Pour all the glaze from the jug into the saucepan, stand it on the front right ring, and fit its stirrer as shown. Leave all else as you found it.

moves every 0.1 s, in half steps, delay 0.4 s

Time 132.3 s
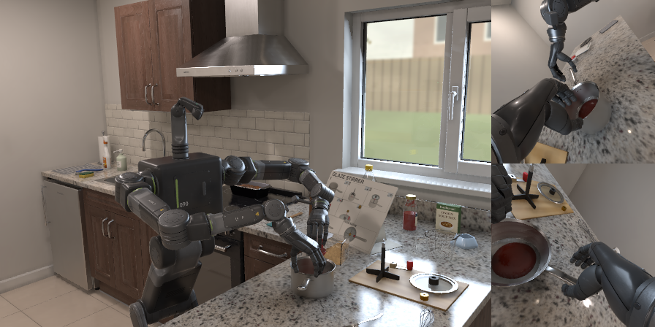C511 R546655592500600500596500473050t515515624i521579626m504579625r488580622l472582609e445615582 L557654641491594467525534591037t515479624i521427626m504427626r487427622l472424609e555608752

hold
hold
hold
hold
hold
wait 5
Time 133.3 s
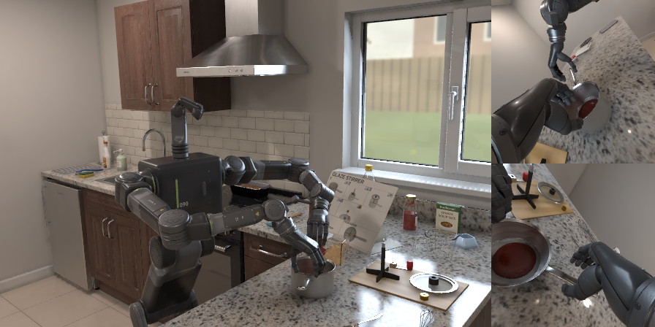C511 R546655592500600500596500473050t515515624i521579626m504579625r488580622l472582609e445615582 L557654641491594467525534591037t515479624i521427626m504427626r487427622l472424609e555608752

hold
hold
hold
hold
R496518500t500505500i500495500m500495500r500495500l500495500e500502500 L498516500t500495500i500506500m500506500r500505500l500506500
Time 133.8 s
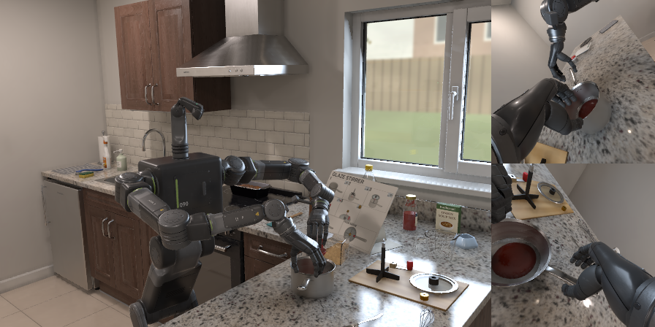C511 R546655592500600500596500473050t515515624i521579626m504579625r488580622l472582609e445615582 L557654641491594467525534591037t515479624i521427626m504427626r487427622l472424609e555608752

R494536498500502500500 L498536498500502500500
R494544498i500494500m500495500r500495500l500495500 L498544498t500495500i500506500m500506500r500505500l501506500
R496540500t500504500i500494500m500495500r500495500l500495500 L498540498t500495500i500506500m500506500r500505500l500505500
R498538500t500504500i500494500m500495500r500495500l500495500 L496536500t500496500i500506500m500506500r500505500l500505500
R498534502t500504500i500494500m500495500r500495500l500495500 L496534502t500495500i500506500m500506500r500506500l500505500
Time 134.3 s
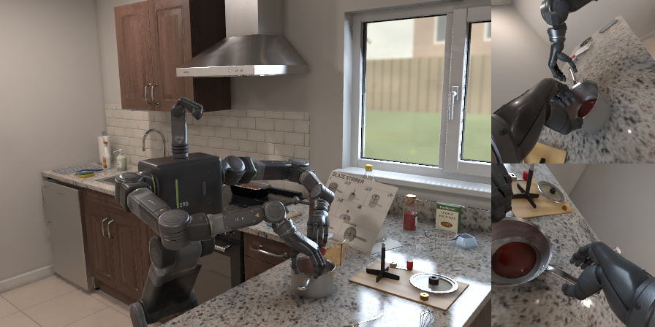C511 R546658592500600500596500473045t515517624i521576626m504577625r488577622l472579609e445615582 L557657641491594467525534591032t515477624i521430626m504430626r487429622l472427609e555608752

R498520502t500504500i500494500m500495500r500495500l500495500 L498520502t500495500i500506500m500506500r500506500l500505500
Rt500505500i500494500m500495500r500495500l500495500 Lt500495500i500506500m500506500r500506500l500505500
R496498500t500505500i500494500m500495500r500495500l500495500 L496498500t500495500i500506500m500506500r500506500l500499500
Rt500505500i500494500m500495500r500495500l500495500 Lt500495500i500507500m500506500r500506500l500499500
Rt500505500i500494500m500495500r500495500l500495500 Lt500495500i500502500m500505500r500500499
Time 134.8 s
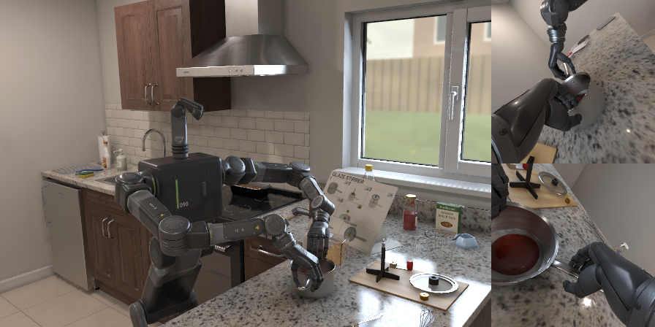C511 R546668591500600500596500472031t515523625i521567626m504569625r488569622l472571609e444621583 L557667640490594467526534590015t515470625i521439626m504440626r487437622l472436609e555612751

Rt500505500i500493500m500495500r500495500l500495500 Lt500495500i500501499
Rt500505500i500493500m500495500r500495500l500495500 Lt500499499i500503498r500502499
Rt500505500i500494499m500495500r500495500l500494500 Lt501487495i499512496m501505497r500501500l500501500
Rt500505500i500498499m500495500r500495500l501494500 Lt503475489i498519493m501509495r501503499
Rt499500500m500495500r500494500l501494500 Lt504467483i498522491m501511494r501505498l500502500
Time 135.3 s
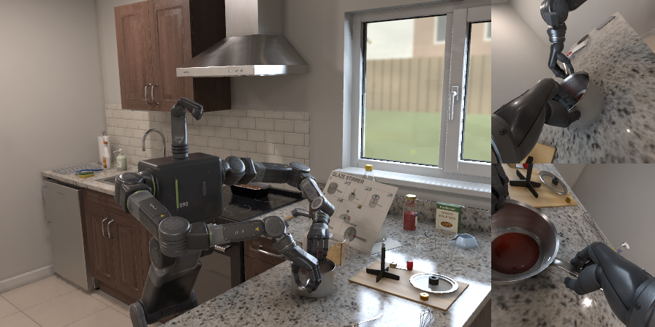C511 R545668591500600500596500472015t515530625i521558626m504561625r488562622l472563609e444621583 L557667640490594467526534590001t515463625i521445627m504448626r487443622l472436609e555613751

Rt500503499i500498499m500499499r500494500l500495500
Rt501515495i499490497m500498498r500494500l500499499 Li502521490l500502500
Rt503528489i499485494m500495497l501497499
Rt504536483i498481491m500493496l501497499 Ll500502500
Rt503532484l501497499
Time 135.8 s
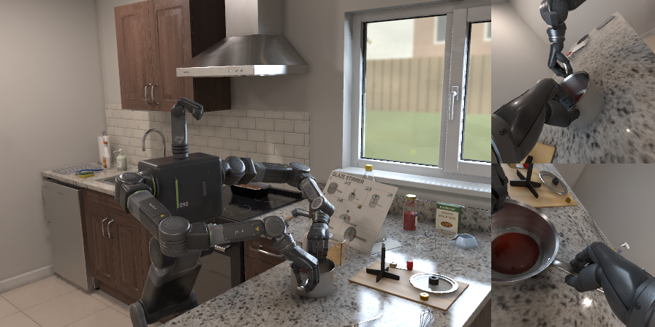C511 R546668591500600500596500472006t515533625i521554626m504553626r488553622l472555610e444621583 L557667640490594467526534590000t515460624i519447626m504449625r488444621l472437609e555613751

Rt503529486i497481491l502496499
Rt503527487i497480491
Ri497480490
R496492500 L496492500
R496482500 L496482500
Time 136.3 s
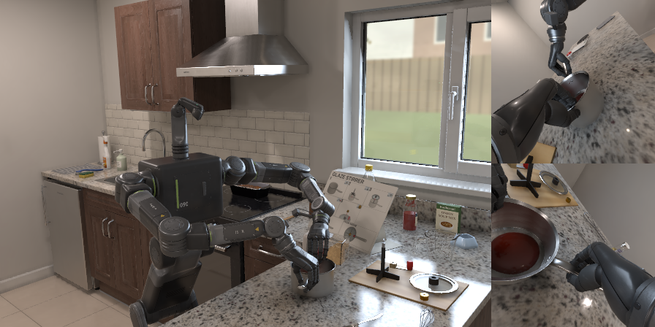C511 R546668591500600500596500473000t516540623i522552625m504547621r488548622l472555609e444621583 L558667640490594467526534590000t516460624i521448626m504450625r488444621l473438609e555613751

R498472500 L498472500l499502499
R498466502 L498466500
R498460502 L498460502
R498450502 L496450504
R500436504500500500500 L496434506498496500500
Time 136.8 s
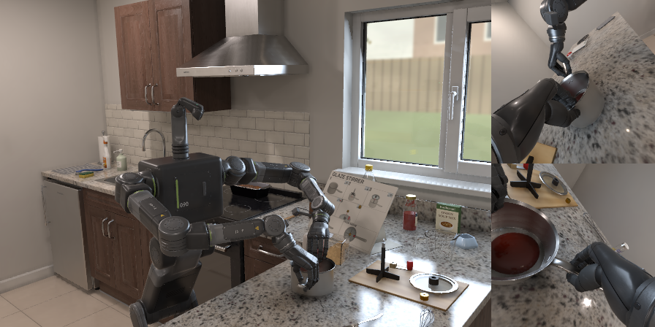C511 R545667591500600500596500473000t516540623i522551625m504547621r488548622l472555610e444621583 L557666640490594467526534590000t516460624i521448626m504450625r488444621l473438609e555613751

R501422510500498500500e510456499 L495422512
R503408514500496500500l502495498 L495410516500494500500
R505404516500494500500 L495404518500494500500t502469484i498520491l500501500
R505410514 L495408516500494500500
R505420512500496498500 L495420514500494500500
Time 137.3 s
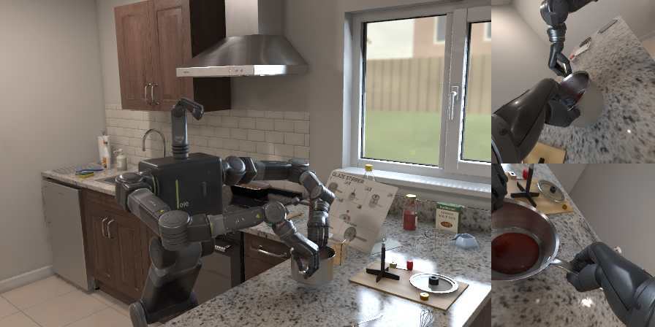C511 R546655592500600500596500473000t516540623i522551625m504547621r488548622l472555610e445616582 L557654641491594467525534591000t516460624i521448626m504450625r488444621l472439609e555609753

R503434510500496500500 L495434512
R502450508 L496448508498496500500
R500466504t502526488i497480490 L496464506
R498482502
R496492500500500498500
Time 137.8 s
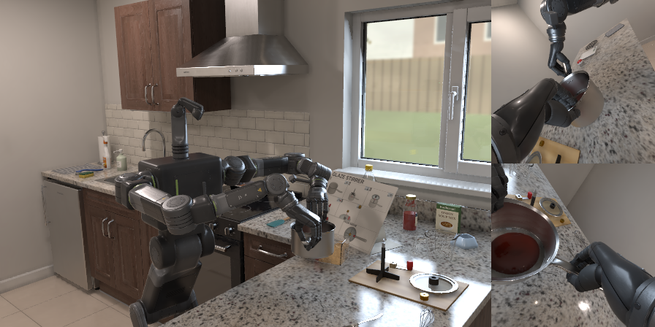C511 R548634596500600500598500478000t516540623i522551625m504547621r488548622l472554609e448604583 L557633645493594467521534592000t516460624i522448626m504450625r488444621l473439609e552601758

hold
hold
hold
L496494502
hold
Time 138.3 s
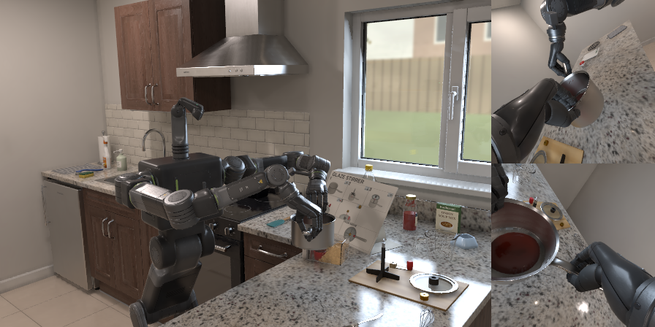C511 R549628597500600500598500480000t516540623i521551625m504547621r488548622l472554609e450600584 L557627646493594466520534592000t516460624i523447626m504450625r488444621l473439609e552599759

hold
hold
hold
hold
hold
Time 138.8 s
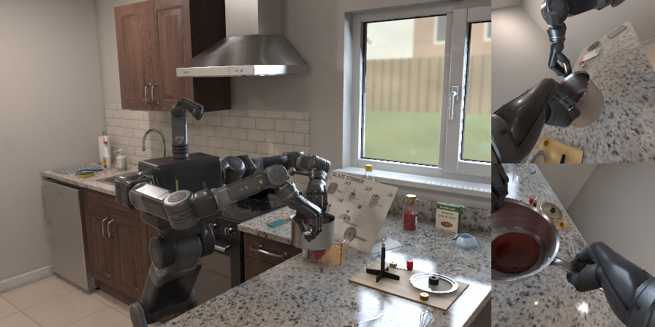C511 R549628596500600500598500479000t516540623i521551625m504547621r488548622l472554609e450601584 L557627646493594466520534592000t516460624i523447626m504450625r488444621l473439609e552599759

hold
hold
Rt503525489i498479490l503496499
hold
hold
hold
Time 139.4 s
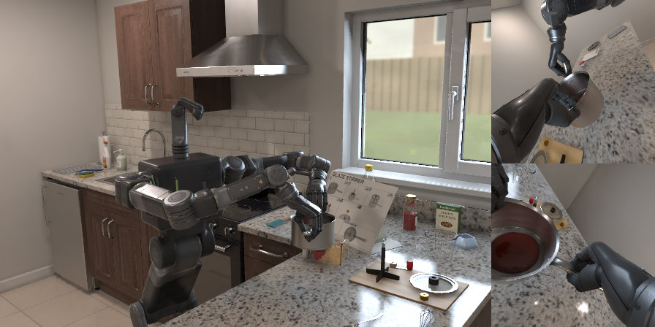C511 R549628596500600500598500480000t516540623i521551625m504547621r488548622l472554609e450601584 L557627646493594466520534592000t516460624i523447626m504450625r488444621l473439609e552599759

hold
Lt501469484i496521490r500504498l500501500
hold
hold
hold
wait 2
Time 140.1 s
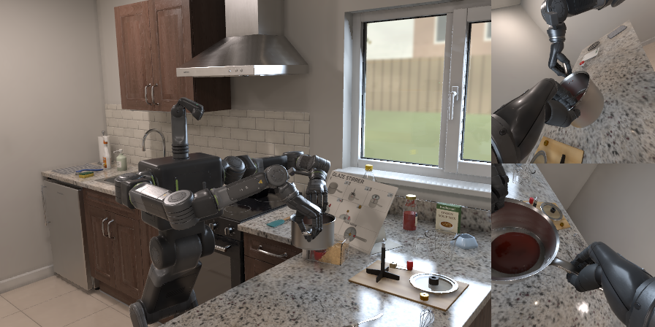C511 R549628596500600500598500479000t516540623i521552625m504547621r488548622l472554609e450601584 L557627646493594466520534592000t516460624i523447626m504450625r487444621l473439609e552599759

hold
hold
Rt502524489i498478489
hold
hold
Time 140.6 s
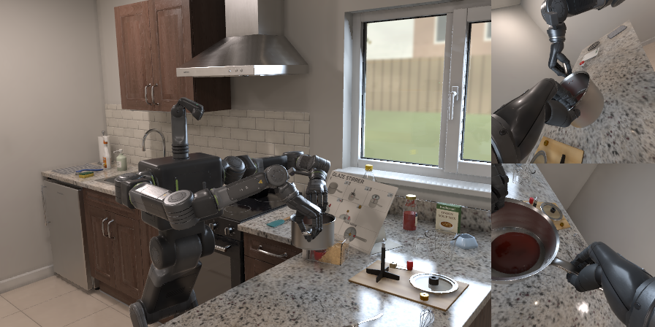C511 R549628596500600500598500479000t516540623i521552625m504547621r488548622l472554609e450601584 L557627646493594466520534592000t516460624i523447626m504450625r487444621l473439609e552599759

hold
hold
hold
hold
hold
hold
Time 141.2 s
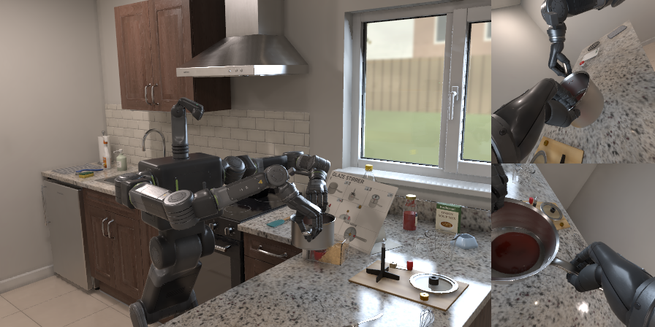C511 R549628596500600500598500479000t516540623i522551625m504547621r488548622l472554609e450601584 L557627646493594466520534592000t516460624i523447626m504450625r487444621l473439609e552599759

hold
hold
hold
Rt502523490l502496498 Lt500470485i496522490r501505498
hold
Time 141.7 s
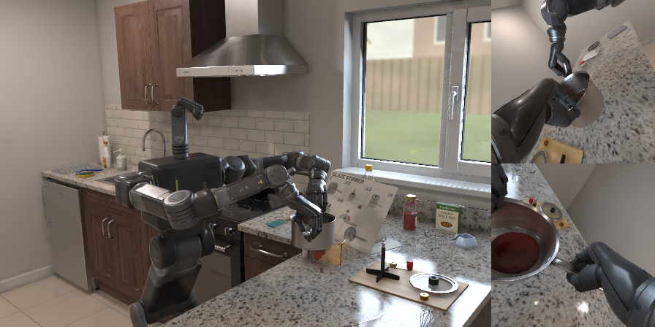C511 R549628596500600500598500479000t516540623i522551625m504547621r488548622l472554609e450601584 L557627646493594466520534592000t516460624i523447626m504450625r487444621l473439609e552599759

hold
hold
hold
hold
hold
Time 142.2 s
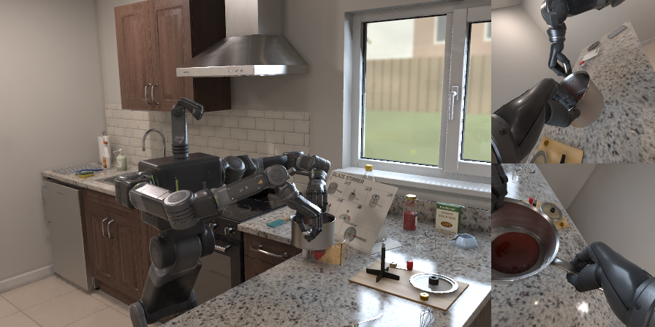C511 R549628596500600500598500479000t516540623i522551625m504547621r488548622l472553609e450601584 L557627646493594466520534592000t516460624i522447626m504450625r488444621l473439609e552599759

hold
hold
hold
hold
hold
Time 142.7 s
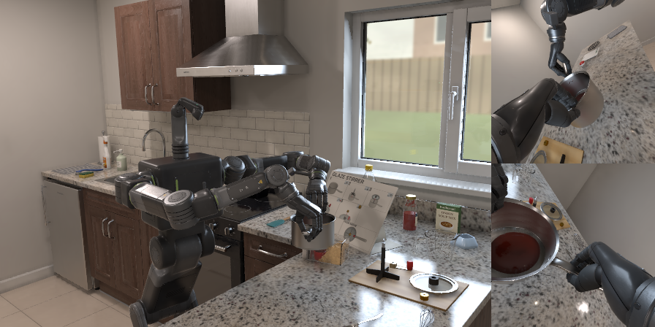C511 R549628596500600500598500479000t516540623i522551625m504547621r488548622l472553608e450601584 L557627646493594467520534592000t516461624i522447626m504450625r488445621l473439609e552599759

Rt503523490i497477488l501498499
hold
hold
R496496500
hold
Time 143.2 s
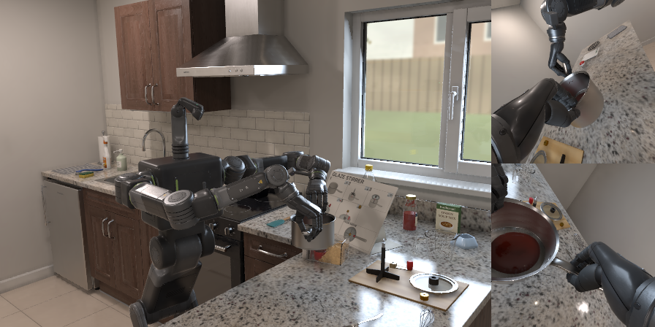C511 R549628596500600500598500479000t516540623i522551625m504547621r488548622l472553608e450601584 L557627646493594467520534592000t516461624i522447626m504450625r488445621l473439609e552599759

hold
B498502503
B493505510
B487510520
B480516530
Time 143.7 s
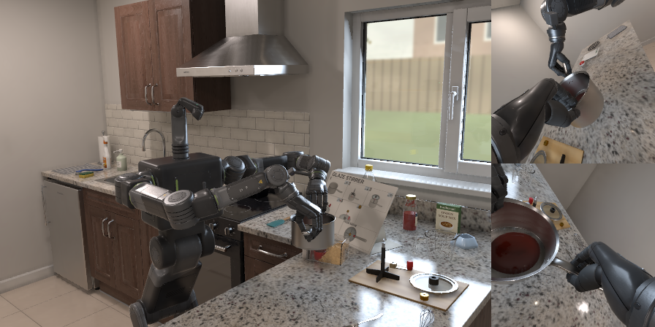C511 R549628596500600500598500479000t516540623i521551625m504547621r488548622l472554608e450601584 L557627646493594467520534592000t516461624i522447626m504450625r488445621l473439609e552599759

B473521539
B467525548
B462528556
B456532563
B452534569
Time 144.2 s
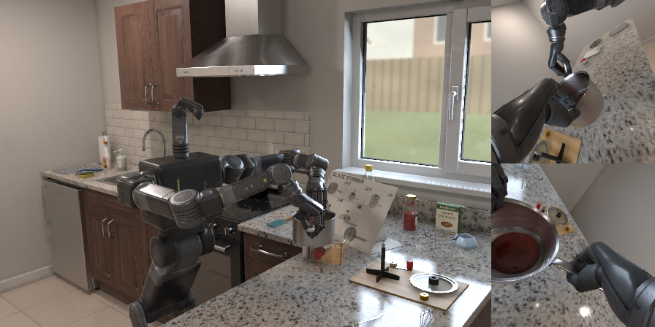C511 R553629607500600500599500484000t516540623i521551625m504547621r488548622l472554608e455600591 L559627657495594467515534593000t516461624i522448626m504450625r488445621l473439609e547599771

B448537574
B445539579
B442540582
B441540584
B440541585
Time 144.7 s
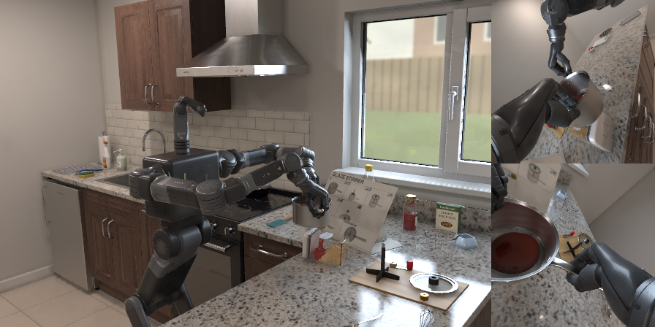C511 R564629659500600500600500505000t516540623i521551625m504547621r488548622l472554608e471600622 L559628710502594466495534594000t516461624i522448626m504450625r488445621l473439609e524599818

L494494496500500500500 B441542585
B442541583
B444539580
B446537576
Rt503522491i497476487l500498500 B450535572
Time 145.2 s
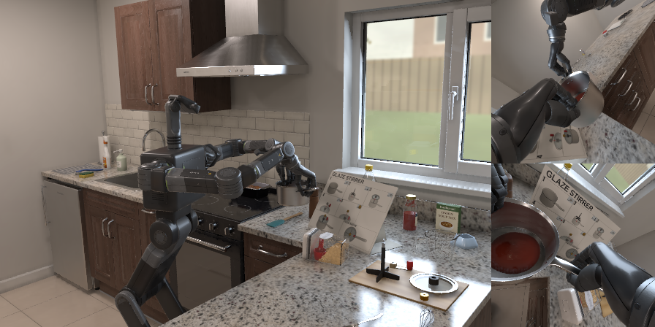C511 R560628734500600500594500534000t516540623i521551625m504547621r488548622l472554608e482600670 L540627781512594468468534588000t516461624i522448626m504450625r488445621l473439609e476599873

B455532565
B459530559
B465527551
Rl501497499 Lt501470485i497522489l499502500 B472522542
B477517534
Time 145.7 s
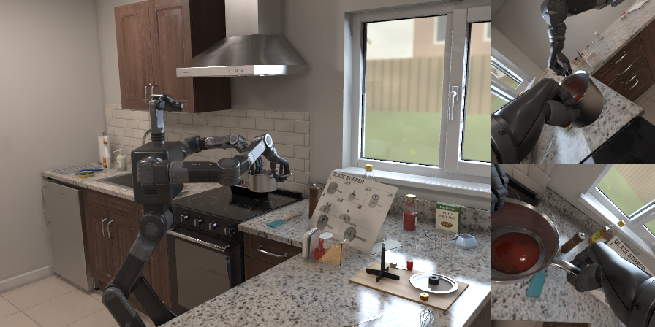C511 R535628801500600500580500559000t516540623i521551625m504547621r488548622l472554608e479601718 L504627841520594472444534576000t516461624i522448626m504450625r488445621l473439609e416600911

B483512524
B490508514
hold
hold
hold
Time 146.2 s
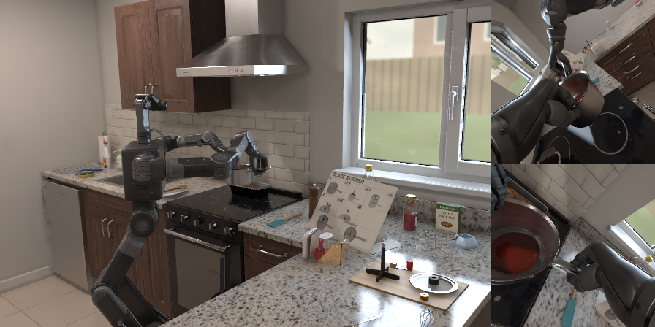C511 R511628838500600500569500573000t516540623i521550625m504547621r488548622l472553609e471601747 L473627871525594476432534565000t515461624i521448626m504450625r488445621l473439609e375600925

hold
hold
hold
hold
hold
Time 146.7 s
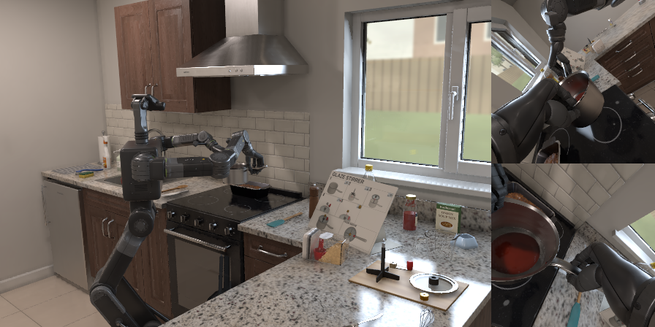C511 R508629842500600500567500574000t516540623i521550625m504547621r488548622l472553609e469601751 L469627874525594477430534563000t515461624i521448626m504450625r488445621l472439609e369600926

hold
R500496496
hold
Li498521490l500503499
hold
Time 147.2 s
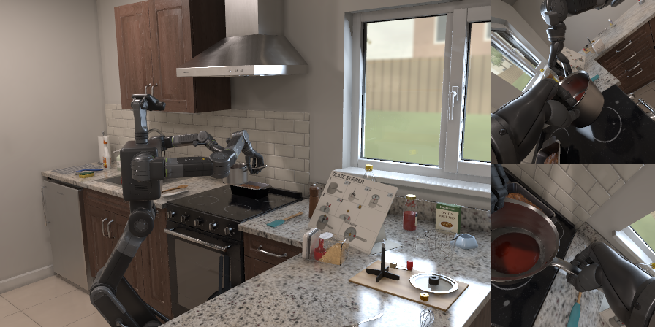C511 R507628843500600500567500574000t516540623i521550625m504547621r488548622l472553609e469600751 L468627875525594477430534563000t515461624i521448626m504450625r488445621l472439609e368600926

Rt502523490l502497499
hold
hold
hold
hold
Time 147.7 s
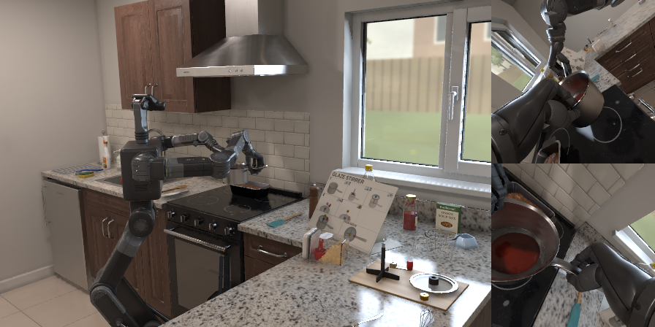C511 R507628843500600500567500574000t516540623i521550625m504547621r488548622l472553609e469600751 L469627875525594477430534563000t515461624i522448626m504450625r488445621l473440609e368600926

hold
hold
hold
hold
hold
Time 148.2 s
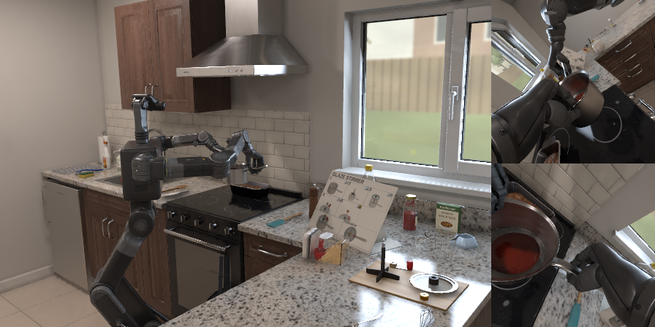C511 R507628843500600500567500574000t516540623i521550625m504547621r488548622l472553608e469600751 L469627875525594477430534563000t516461624i522448626m504450625r488445621l473440609e368600926

hold
hold
hold
hold
hold
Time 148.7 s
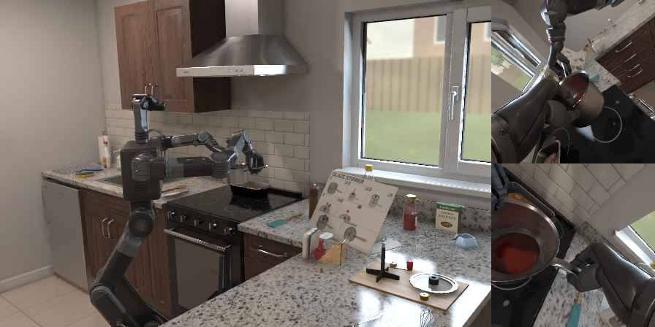C511 R507628843500600500567500574000t516540623i521550625m504547621r488548622l472553608e469600751 L469627875525594477430534563000t516461624i522448626m504450625r488445621l473440609e368600926

Ri497476486
hold
hold
hold
hold
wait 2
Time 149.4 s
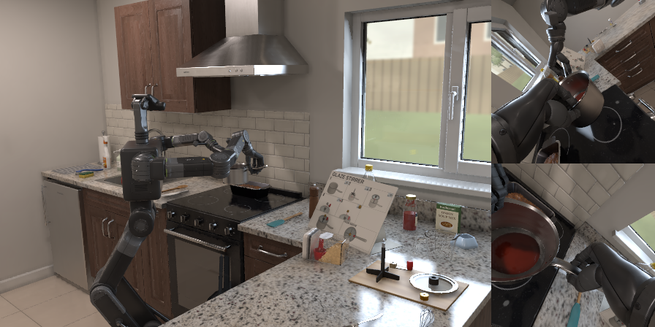C511 R507628843500600500567500574000t516540623i521549624m504547621r488548622l472553608e469600751 L469627875525594477430534563000t516461624i522448626m504450625r488445621l473440609e368600926

hold
hold
hold
hold
hold
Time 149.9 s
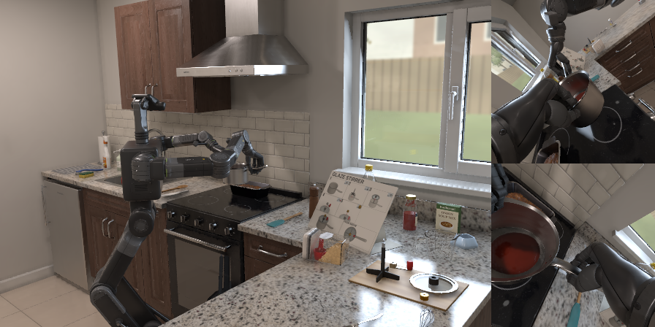C511 R507628843500600500567500574000t516539623i521549624m504547621r488548622l472553608e469600751 L469627875525594477430534563000t516461624i522448626m504450625r488445621l473440609e368600926

hold
hold
hold
hold
hold
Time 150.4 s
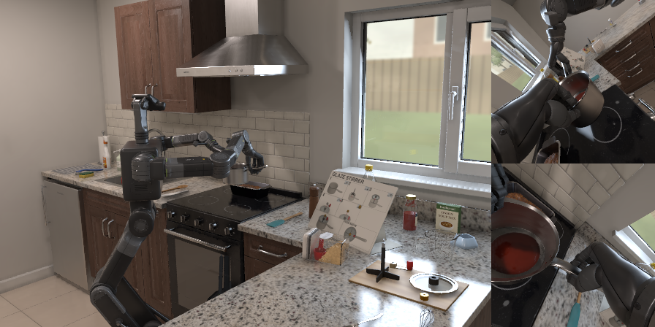C511 R507628843500600500567500574000t516539623i521549624m504547621r488548622l472553608e469600751 L469627875525594477430534563000t516461624i522448626m504450625r488445621l473440609e368600926

hold
hold
hold
hold
R498516496 L498516498
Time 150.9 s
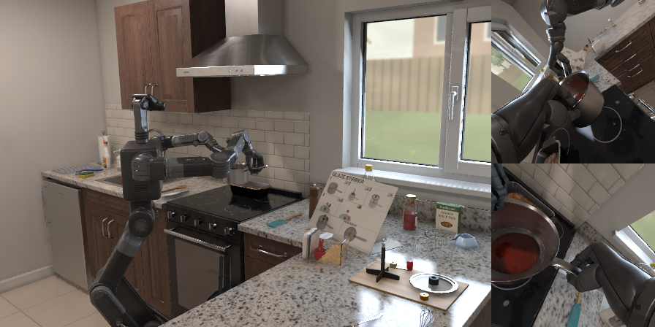C511 R507628843500600500567500574000t516539623i521549624m504547621r488548622l472553608e469600751 L469627875525594477430534563000t516461624i522448626m504450625r488445621l473440609e368600926

R500536496 L500536496
R500560496 L500560496
R502572496 L502572496
R502584496 L502582496
R502588496 L502586496
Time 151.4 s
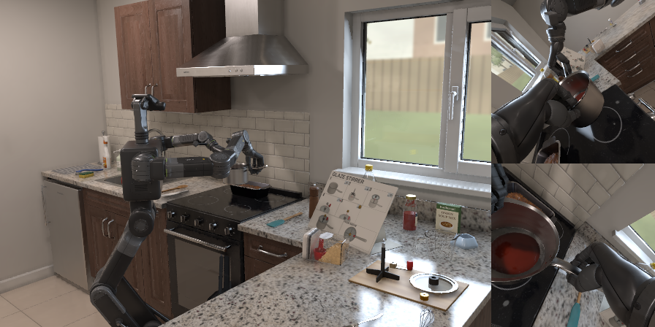C511 R507629843500600500567500574000t516539623i521549624m504547621r488548622l472553608e469601751 L469629875525594477430534563000t515461624i522448626m504450625r488445621l473440609e368600926

R500578496 L500578496
R498564496e494532500 L498566498
R498546496e496520500 L496546498
R498534496l500498499 L496534498
R498524496 L498524498
